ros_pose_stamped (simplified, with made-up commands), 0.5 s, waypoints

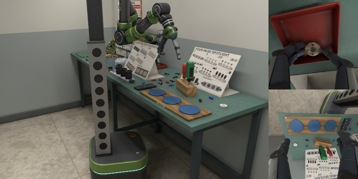R 279 -478 1129, 4 13 -99, -46 88 10, 126, tips 0 -75 146, 12 74 147, -12 74 147. L 447 451 820, 0 0 -100, 9 -100 0, 48, tips 0 33 145, 12 -33 146, -12 -32 146. Base. Camera -102 -1701 1380, 14 93 -34, 99 -15 -2
right_pose: {position: {x: 0.2793, y: -0.4779, z: 1.1287}, orientation: {x: -0.233, y: 0.970, z: 0.061, w: 0.036}}
right_gripper: {position: 0.1261}
right_thumb: {thumb_x: 0.0000, thumb_y: -0.0749, thumb_z: 0.1456}
right_index: {index_x: 0.0115, index_y: 0.0737, index_z: 0.1467}
right_middle: {middle_x: -0.0115, middle_y: 0.0737, middle_z: 0.1467}
left_pose: {position: {x: 0.4474, y: 0.4508, z: 0.8203}, orientation: {x: -0.999, y: -0.044, z: 0.000, w: 0.000}}
left_gripper: {position: 0.0482}
left_thumb: {thumb_x: 0.0000, thumb_y: 0.0332, thumb_z: 0.1451}
left_index: {index_x: 0.0115, index_y: -0.0326, index_z: 0.1461}
left_middle: {middle_x: -0.0115, middle_y: -0.0316, middle_z: 0.1461}
base: {forward: 0.0000, left: 0.0000, turn_left: 0.000}

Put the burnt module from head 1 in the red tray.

right_pose: {position: {x: 0.2794, y: -0.4776, z: 1.1288}, orientation: {x: -0.233, y: 0.970, z: 0.061, w: 0.036}}
right_thumb: {thumb_x: 0.0000, thumb_y: -0.0748, thumb_z: 0.1456}
right_index: {index_x: 0.0115, index_y: 0.0736, index_z: 0.1468}
right_middle: {middle_x: -0.0115, middle_y: 0.0736, middle_z: 0.1468}
left_pose: {position: {x: 0.4481, y: 0.4504, z: 0.8444}, orientation: {x: -0.999, y: -0.044, z: 0.000, w: 0.000}}
left_gripper: {position: 0.0447}
left_thumb: {thumb_x: 0.0000, thumb_y: 0.0291, thumb_z: 0.1451}
left_index: {index_x: 0.0115, index_y: -0.0296, index_z: 0.1462}
left_middle: {middle_x: -0.0115, middle_y: -0.0299, middle_z: 0.1461}
base: {forward: 0.0000, left: -0.0001, turn_left: 0.000}
